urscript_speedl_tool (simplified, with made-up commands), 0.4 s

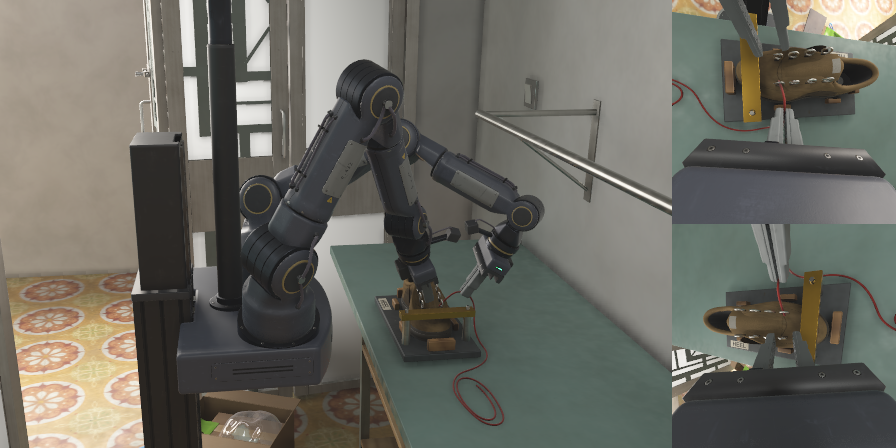R 198 625 1514, 26 86 44, 26 38 -89, 25. L 293 634 1544, -48 86 18, -2 -21 98, 2. Base. Camera 1535, 0 30 95, 100 0 0

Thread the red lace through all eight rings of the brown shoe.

right: speedl(in_tool([0.000, 0.000, 0.000, 0.00, 0.00, 0.00]), a=5)
right: rq_move(198)
left: speedl(in_tool([-0.020, -0.018, 0.073, 0.01, -0.10, -0.02]), a=5)
left: rq_move(255)
set_base([0.000, 0.000, 0.000])
